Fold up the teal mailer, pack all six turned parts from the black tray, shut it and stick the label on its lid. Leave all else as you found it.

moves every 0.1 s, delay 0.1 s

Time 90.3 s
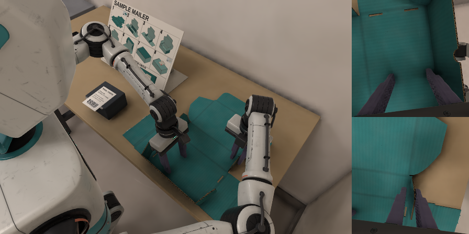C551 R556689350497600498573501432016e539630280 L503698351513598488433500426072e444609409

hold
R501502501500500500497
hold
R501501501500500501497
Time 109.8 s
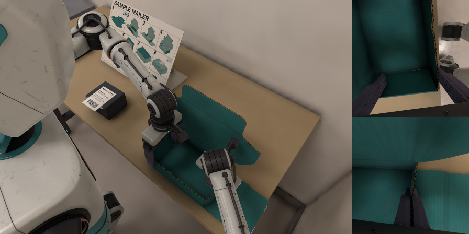C551 R541698334519596523571503430002e538638244 L492683357496600505437502422109e445599407

L497506515
L499520510
L500525508501499502500
L499525508
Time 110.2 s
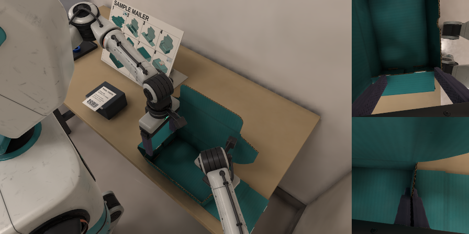C551 R541698334521595521571500430002e538638246 L491677361499600506438504422109e441595410

hold
hold
hold
R501515498 L498496507500499503500
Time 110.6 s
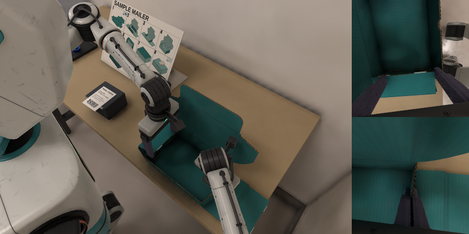C551 R541698334521595522571500430002e538638246 L492678361501600507438507422109e441595410

R500515499 L496473505499499500503
R500515499 L485464503492500494500
L468474508486502491500e438497539
L458491513481503490500e418514544
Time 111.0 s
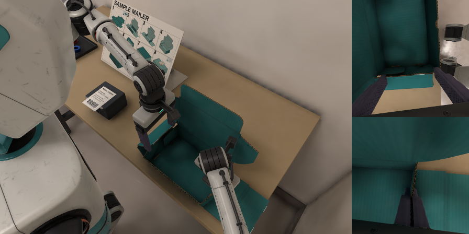C551 R541698334521595521571500429002e538639246 L488669362506600504438507422109e434591414

L456504514479503490500e408527536
L461521511481502490500e411538523
L469537506483502489500e419540509
L485544499489501492500e453532502
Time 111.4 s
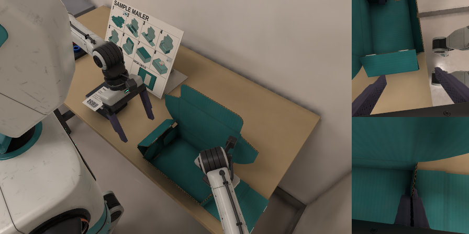C551 R541698334521595521571500429002e538638245 L470669368522594476435496424112e396602429

L502543494496500496500
L513530489501499498500
L518515487504498499505
L518503486507496502500
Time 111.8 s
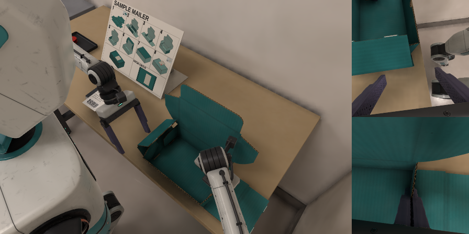C551 R541698334521595521571500429002e538638246 L469687364531590468435496424112e391613430

L517496487510493504504
L517494487512490507500
L518495487512488511500
L518497487511487513500
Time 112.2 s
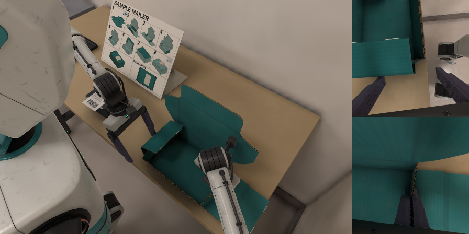C551 R541698334521595521571500429002e538638246 L476685358526596486444503417117e418609425

L517499488511487513480
L514500495508491508500
L510501502504495503480
L510501508501496499500
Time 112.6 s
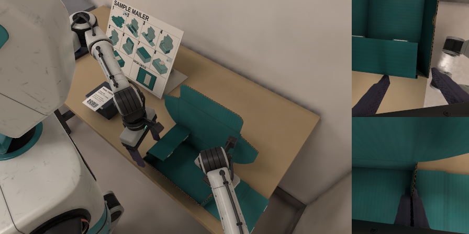C551 R541698334521595521571500430002e538638245 L481684356511599504459509409087e435605416

R499515500 L509501506500497498500
L508501506
L506501503500500498500
hold
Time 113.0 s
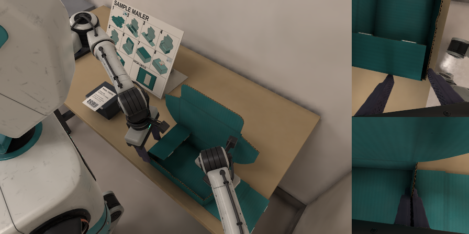C551 R541698334521595521570500429002e538638246 L483685358511599506464510407077e435605416

hold
L503499501495502498507
L502497500489502498509e479502513
L501494499479503499500
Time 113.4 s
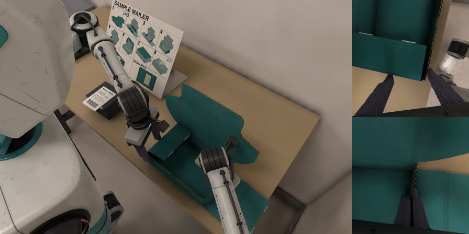C551 R541698334521595521570500429002e538639246 L483684358513599502463506407077e431605418

L501490500471504498506
L502489503467500496500
L505490503469495496494
L510493503477483500500
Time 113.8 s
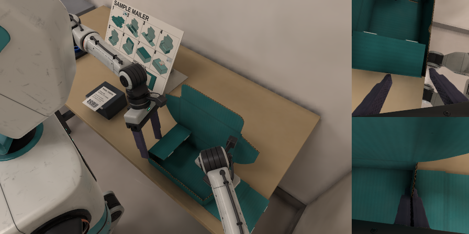C551 R541698334521595521570500429002e538639246 L483680358515593466461474412084e414613427

L514496501485473504493
L513498500491472505500e489498502
L512499500494475505500
L511500501496476505500
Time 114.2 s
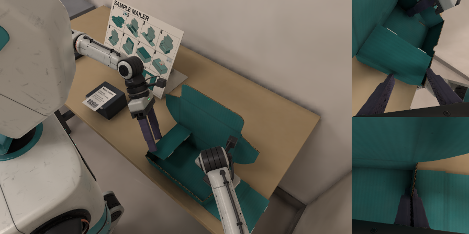C551 R541698334521595521571500429002e538638246 L487678359528582450492451413074e403618429

L511502501496475505494
L513502503497469507500
L514503503497464508493
L511506503499465508500
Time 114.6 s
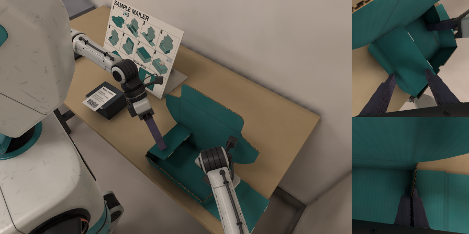C551 R541698334521595521571500429002e538638246 L492678360539583460532447421068e404616429

L507508502501471508494
L503511502505482510500
L501512501508494512497
L501514501511499515500
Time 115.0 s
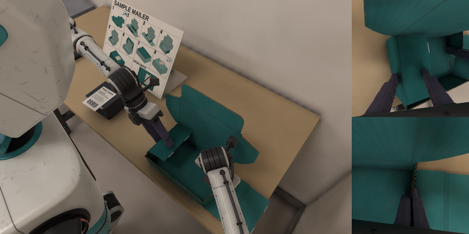C551 R541698334521595521571500429002e538638246 L494681361538591482570459441055e417613425

L502518500515500518492
L501521501516500518500
L500529502514500516486
L498536504509500512500
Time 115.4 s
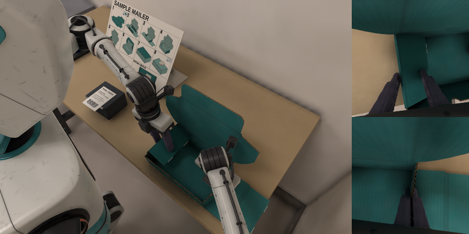C551 R541698334521595521571500429002e538638246 L494684361518598499576486437048e433609418

L496540506505500507471
R503503501500500501500 L503502501499500500500
hold
hold
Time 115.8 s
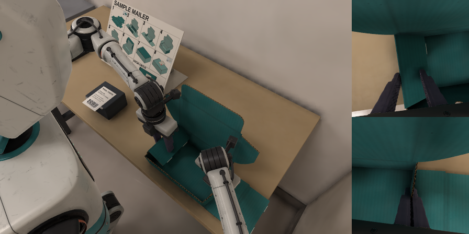C551 R542698334520596521570501429002e538638245 L494684362512599502577492437044e436609416

hold
hold
L500504501502501501515
hold
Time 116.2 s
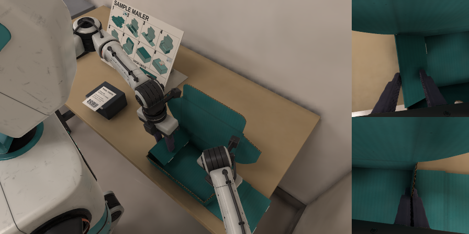C551 R542698334521596521570500429002e538638246 L494684362512599503577492437043e436608415

hold
hold
L500502501501500501486
hold
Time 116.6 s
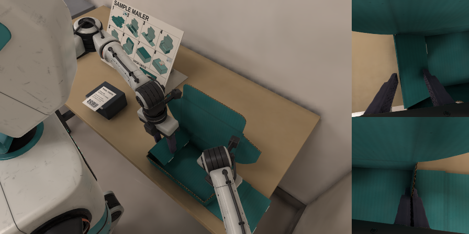C551 R542698334521596521570500429002e538638246 L495685362512599503577493436058e437608415

hold
hold
hold
hold
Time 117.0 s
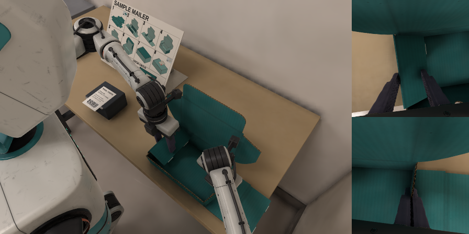C551 R542698334521596521570500429002e538638246 L495685362511599504577494436047e437608415

R499506500 L501499501493501492506
R499509500 L502495502485502484516
R499512500 L503493501481502478500e439518531
R499515500 L503492499481503478525e438519524
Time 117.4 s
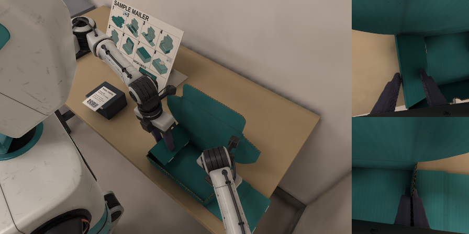C551 R542698334521596521570500429002e538638246 L494684362523597493574478437045e428611421

L499491495488515484500e453511515
L495494492497528489510
L492496490503535490500
R499515500 L488498491507538490514
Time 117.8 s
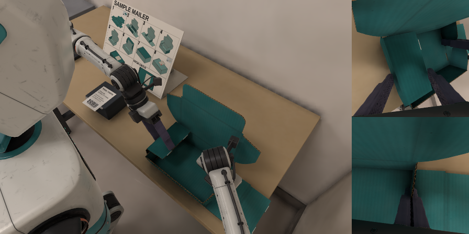C551 R542698334521595521570500429002e538638245 L494680360541585469550450429080e407616428

L485499492509540491500
L484502493511539492510
L485504493514537494500
L486506495517533496500e522488495
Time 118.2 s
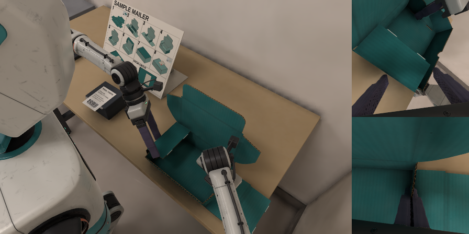C551 R542698334521595521570500429002e538638246 L487679356531585458494458410105e405617428

L489509497522525502500
L493512499527517507500
L498512500529509508500
L502511502527504507490
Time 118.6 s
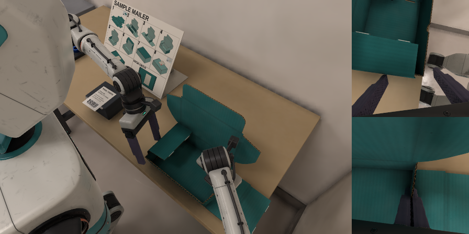C551 R542698334521595521570500429002e538638246 L481683355514598483457490410104e427607421

L506507505518500504500
L510503509508498502477
L511502513503498500500
L510502512502498498500
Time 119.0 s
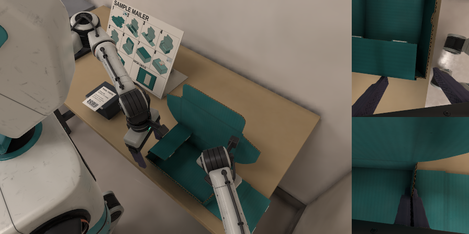C551 R542698334521595521570500429002e538638246 L483685357508600506458508410090e436604415

L507501507
hold
hold
hold
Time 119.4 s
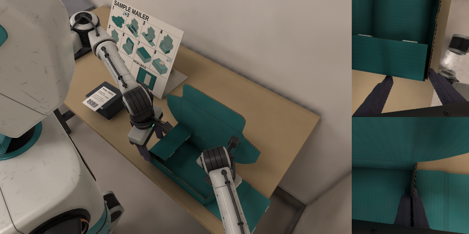C551 R542698334521595521570500429002e538638246 L485686359509599507459510409081e436604415

R498515500 L503499502497500491503
L504498502494501483500
L504497501493501478500
L504495499493502476500
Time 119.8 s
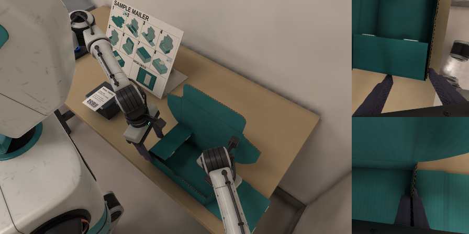C551 R542698334521595521570500429002e538638246 L485685360522598502459511409085e429606420

L504495498496505479500e466511515
L505496498500509486500
L507497497505509498500
L509499496509508508500
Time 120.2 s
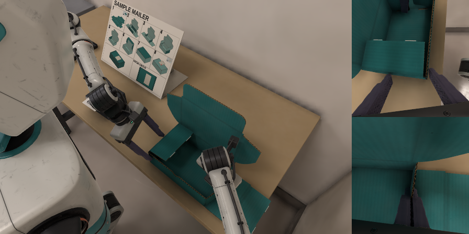C551 R542698334521595521570501429002e538638245 L486683360549587495456520412085e417609426

L511500495512506515500
L512501492515504519500
L513502489516504519500
L514502487514505517500
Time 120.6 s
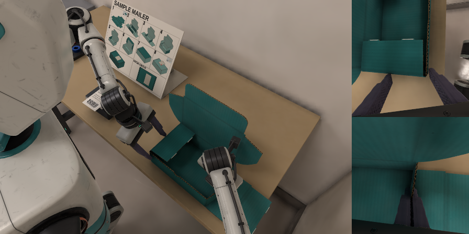C551 R543698334522595521569500428002e538638245 L487683360525596515449526418085e439600413

L516503486506510510500
L519505484498514503500e509500491
L522508483493513501500
R488516506 L524511481490510502500
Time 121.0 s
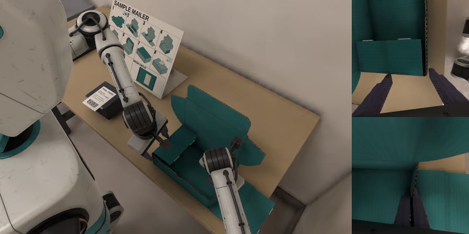C551 R545698333523595520568499427003e538638245 L488683359511596526443527423085e446599406

L524516481489508502500
R485516508501494504500 L523521480488509502500
R503503501500500501500 L503502501500500501500
R503503500
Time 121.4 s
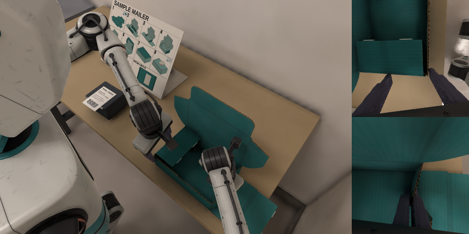C551 R546698332526595518566496425005e538638246 L490683358508597524443524421085e448599404

L497502504500501502500
hold
R495503503 L497502503
R496503502
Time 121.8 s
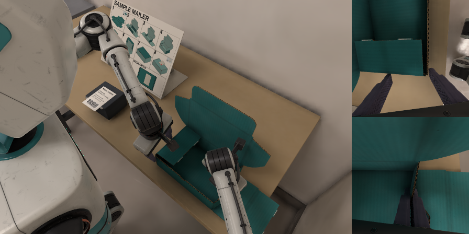C551 R547698332525595519565498424003e538638244 L491683359508596525444525421085e448599404

hold
hold
R496503501498497500500 L501502498499500501500
R498503499498493500500 L502502496499494500500
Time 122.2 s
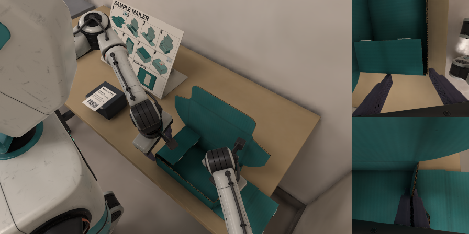C551 R547698332525595519565498424003e538638245 L490683359508597524443524421085e447599405

R500503498498489501500 L502502494499489498500
R501504498498487502500 L502502494498489498500
R502505498498488502500 L502501495498491499500
R500510499499492501500 L502501497498495500500
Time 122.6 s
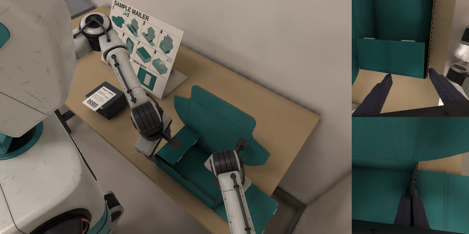C551 R548697332521595521573499432002e538636242 L491683357508597524454525415085e448599404

R498514499 L502501498499497500500
R497515500 L500499498502496497500
L500497498504495495500
L501495498506496495500
